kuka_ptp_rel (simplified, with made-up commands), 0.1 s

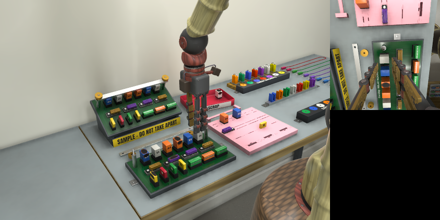R joints 0 6 37 100 0 36 -88, 520 -1 95, 0 0 -100, -100 4 0, 36. Torso joints 258. Base. Camera -160 514 589, 77 -45 -46, -53 -84 -6

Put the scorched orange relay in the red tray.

PTP_REL {A1 -2.14, A2 0.21, A3 -0.09, A4 -0.25, A5 0.01, A6 0.14, A7 2.13}
